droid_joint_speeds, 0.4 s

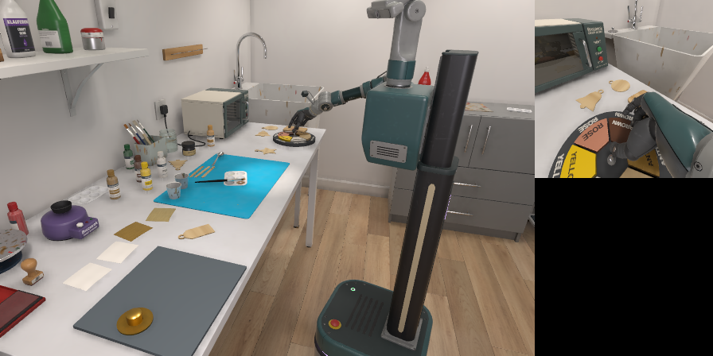R joints 102 78 -122 90 -124 27 -84, 611 -455 49, 43 39 -82, 68 -73 1, 38, tips 15 11 124, 15 83 125, 6 44 74, -10 40 66, -22 39 59. Torso joints 553. Base. Camera -148 1108 554, 46 -79 -41, -86 -50 1

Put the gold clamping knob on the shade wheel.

[0.06, 0.01, 0.13, 0.37, -0.20, 0.33, 0.15, 0.61, 0.000, 0.000, 0.000, 0.000, 0.000, 0.000, 0.000, 0.000, 0.000, 0.000, 0.000, 0.000, 0.000, 0.000, 0.000, 0.000, 0.000, 0.000, 0.000]
